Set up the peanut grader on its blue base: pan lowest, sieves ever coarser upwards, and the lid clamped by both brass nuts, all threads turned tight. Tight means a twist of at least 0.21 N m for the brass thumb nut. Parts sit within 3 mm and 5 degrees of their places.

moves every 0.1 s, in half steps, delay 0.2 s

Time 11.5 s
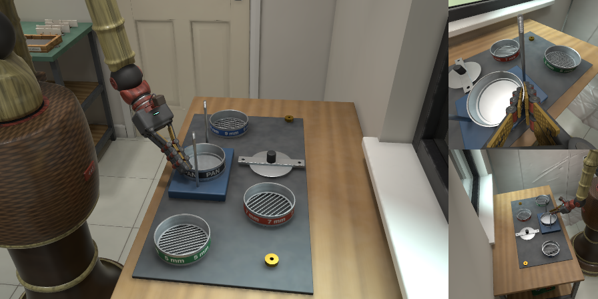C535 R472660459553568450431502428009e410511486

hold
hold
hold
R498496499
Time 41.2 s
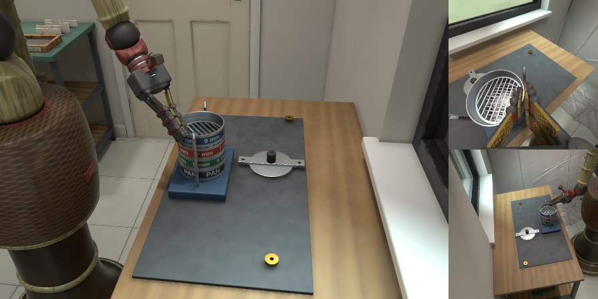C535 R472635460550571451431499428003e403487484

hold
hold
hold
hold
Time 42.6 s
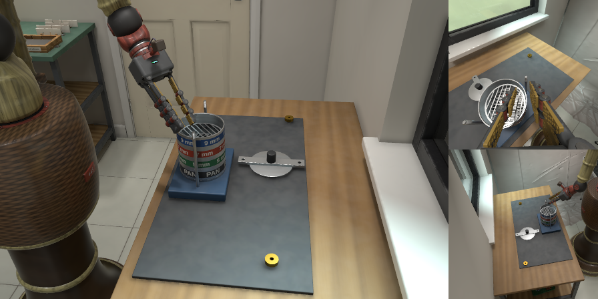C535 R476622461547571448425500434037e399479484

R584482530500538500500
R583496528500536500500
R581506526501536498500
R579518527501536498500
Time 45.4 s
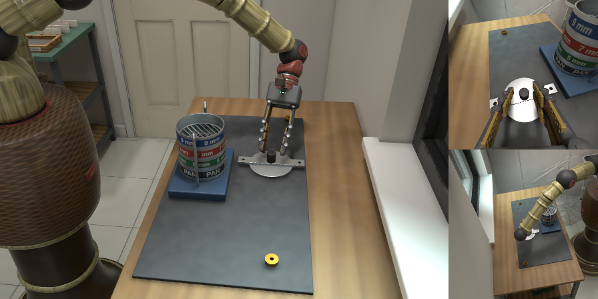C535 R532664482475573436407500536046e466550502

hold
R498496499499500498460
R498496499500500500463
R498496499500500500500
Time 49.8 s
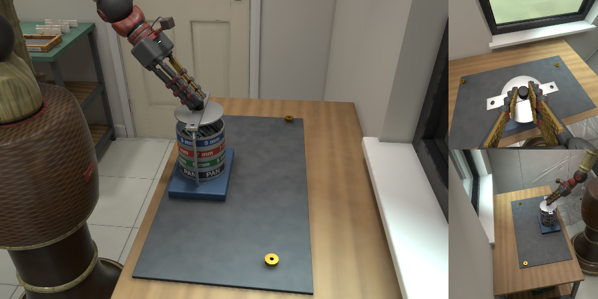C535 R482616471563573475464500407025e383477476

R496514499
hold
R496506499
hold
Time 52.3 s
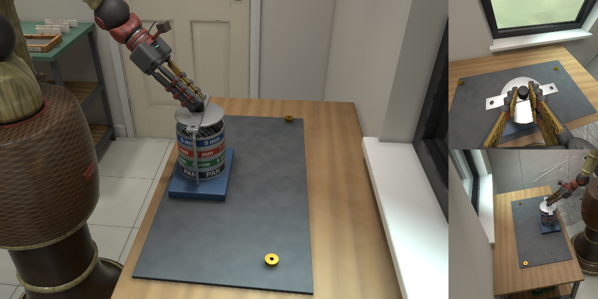C535 R481618471568568472465497406025e383480477

hold
R498498499
hold
hold
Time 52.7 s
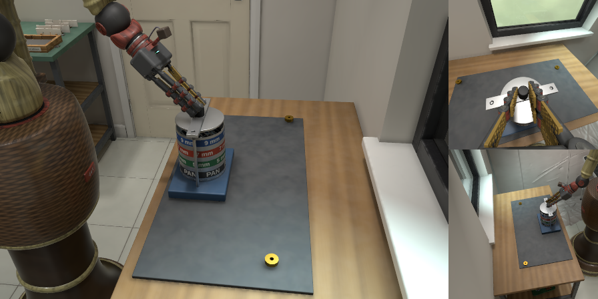C535 R481620471568568472465497406025e384482477

R498504499
R498512499
R498516499
R498510499
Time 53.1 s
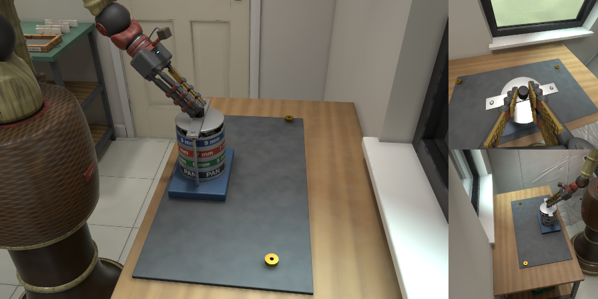C535 R481622471568568472465497406025e386483478

R497508497
R498504499
R498502499
hold
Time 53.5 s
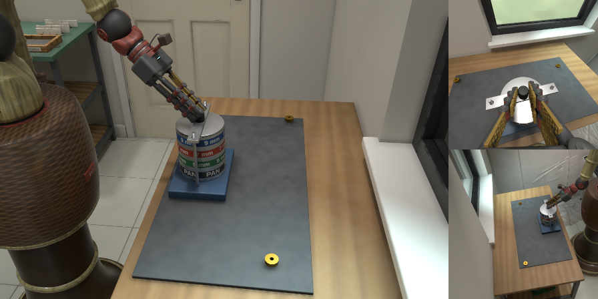C535 R481624471568568472465497406025e387484478

hold
R497498497500500500521
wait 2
R498496499
R498496499
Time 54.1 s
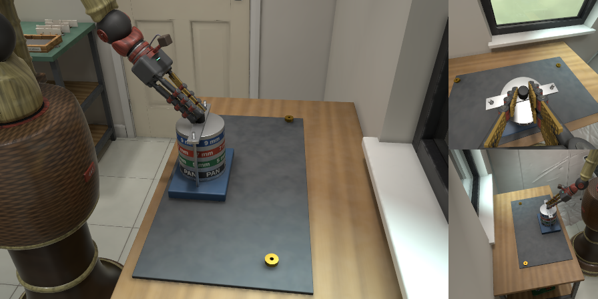C535 R481625471568568473465498406027e387484478

hold
hold
hold
R498474499
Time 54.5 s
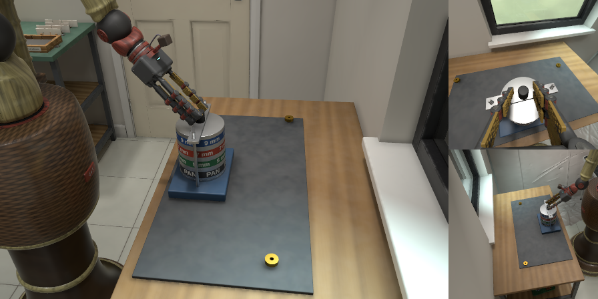C535 R481625471568568473465497406046e387484478

R501450502501500502500
R517432516504496507500
R535438534506494513500
R560468555508492519500
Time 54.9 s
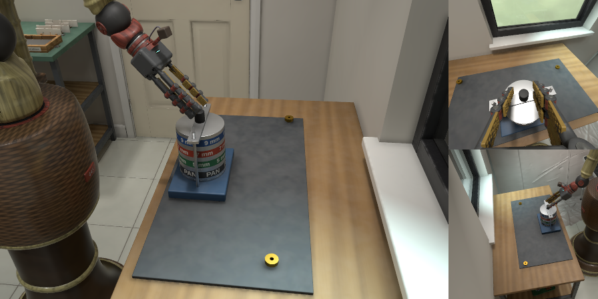C535 R482617472567570474466498406046e383479477

R573506572506490521500
R581530576506490521500
R576536576508490521503
R571540573508490521500e602526535
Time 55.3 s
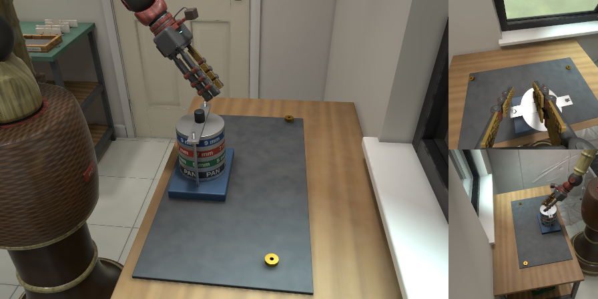C535 R496616485558579481472497404046e398475482

R568544570508490521500e596540535
R568546568508490519500e596548535
R568548570508490519503
R570552567506490521500e596560537
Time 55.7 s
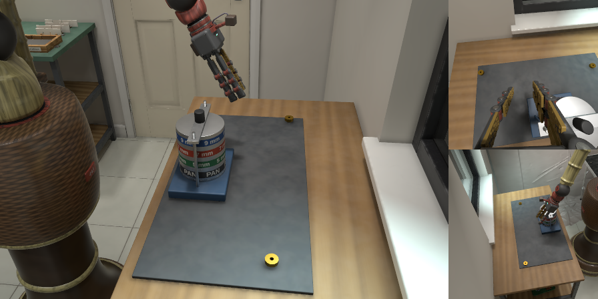C535 R511626501545588488478498402049e418482489

R570556567506490521500
R567556566506490521500
R565554566506490521500
R565558566506490521500
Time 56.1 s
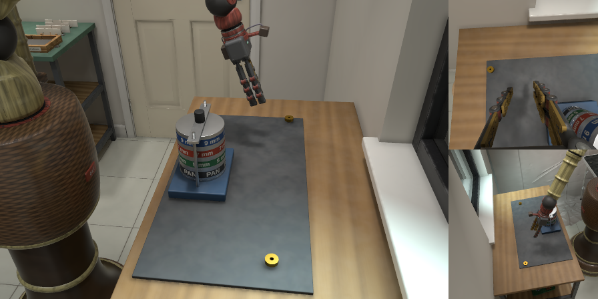C535 R526638515532595493485498401049e436494496

R565560566504490522500
R565560564504490520500
R563560565504492520500
R559558560504492520500
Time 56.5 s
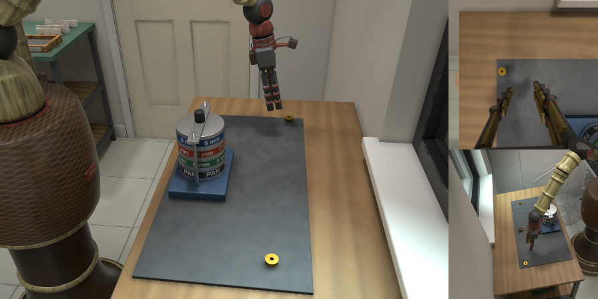C535 R540651529516599497492499400049e452514503

R556554555503492518500
R543542540504494513500
R529528527502496508500
R512510511
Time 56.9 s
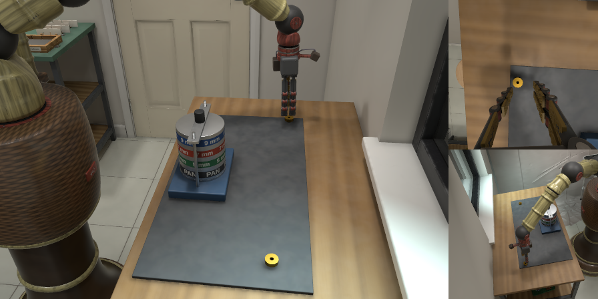C535 R552663541502600499497499400049e464540509

R501500502502498499500
R497494497
hold
R498500499
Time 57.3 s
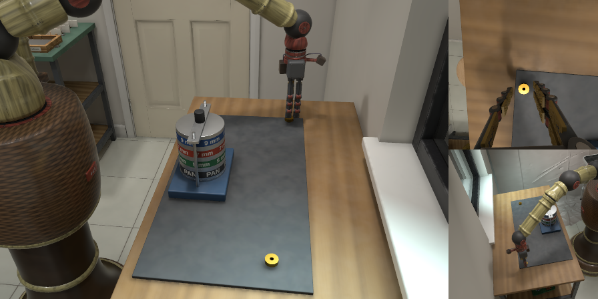C535 R553665543500600500499500400049e465545509

R496514499
R491528498500500500460
R491530496500500500460
R495520497500500500460
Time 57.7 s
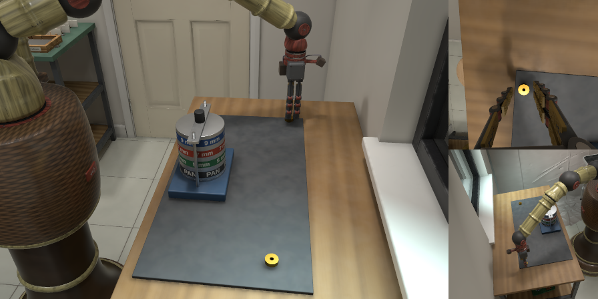C535 R553668543500600500499500400049e466547510

R498506499
R495500497
R495496497500500500460
R497496497500500500460
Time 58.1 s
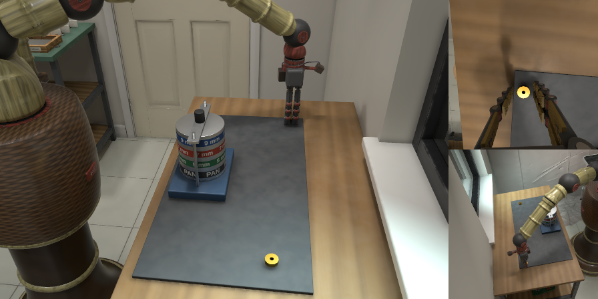C535 R553672542500600500499500400042e466549510

R498496499500500500466
hold
hold
hold
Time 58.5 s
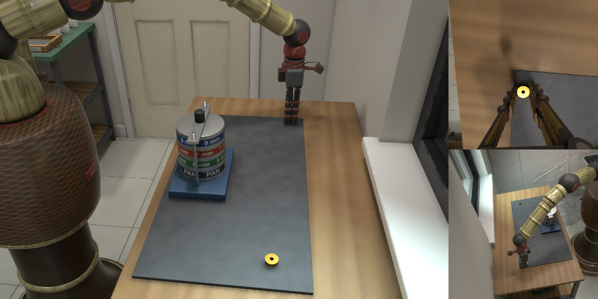C535 R553672542500600500499500400027e466550510

hold
hold
R496496499
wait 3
R492474494502502499500
R485452486
R473430464499506498500
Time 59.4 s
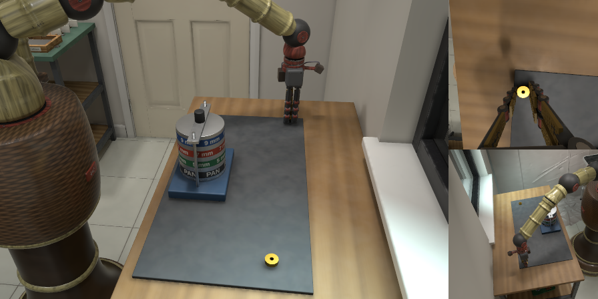C535 R552672543500600500499500400027e466548510

R452430443498508501500
R441430428500510500500
R438430422501510502500
R437434420501510502500
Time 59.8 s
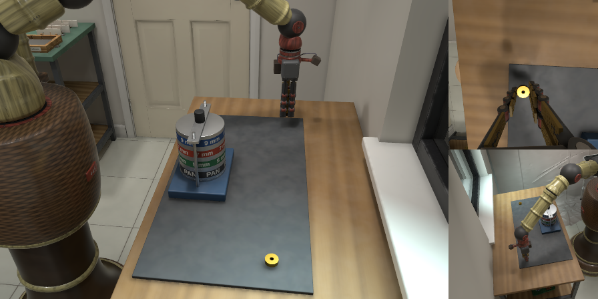C535 R546659535501600500494500400027e460528504

R438436422499510502500
R437438420499510502500
R437438420499510502500
R435440419499510502500
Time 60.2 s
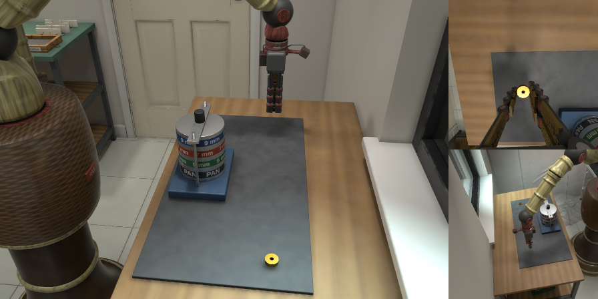C535 R534647519501600501487501401027e451509495

R435440419499510502500
R434442417499510502500
R434444417498510501500
R434446415498510501500
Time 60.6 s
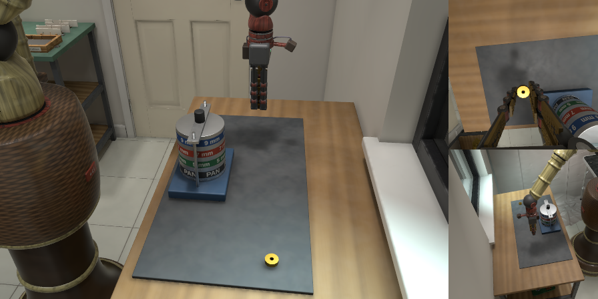C535 R521635503501600501479501402027e439495486

R434446415499510502500
R434448415499510502500
R434450415499510502500
R431454414501510502500
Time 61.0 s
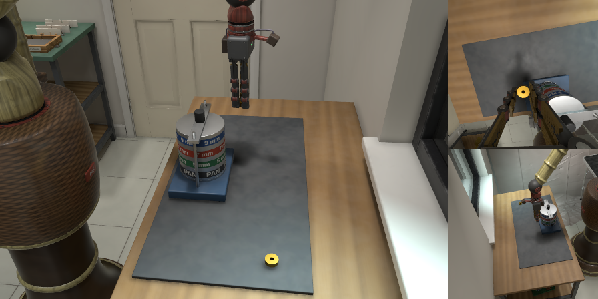C535 R508625486501600501473501404027e426483477

R431456414501510502500
R430464410498510501500
R430472410498510501500
R434490415499510502500
